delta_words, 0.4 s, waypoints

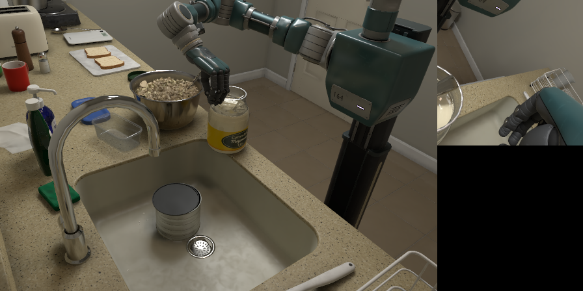R 19 441 864, 6 98 -20, 90 -14 -41, 6, tips 15 36 125, 22 58 127, 4 55 126, -12 49 120, -27 53 109. Camera 824, 4 56 82, 100 -7 0

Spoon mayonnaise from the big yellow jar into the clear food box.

R open 90t500453499i502547498m502549500r502490450l508487453
